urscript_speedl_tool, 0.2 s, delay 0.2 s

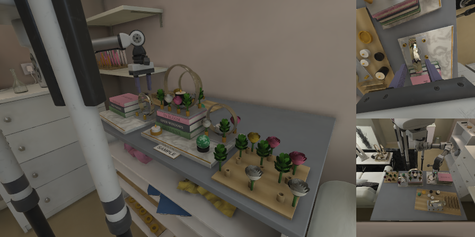R -178 191 841, -1 100 0, -74 -1 -67, 48. Base. Camera 351, -3 39 92, 100 7 0

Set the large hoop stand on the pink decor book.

speedl(in_tool([-0.011, -0.246, -0.071, -0.02, -0.23, -0.05]), a=5)
rq_move(134)
set_base([0.000, 0.000, 0.00])
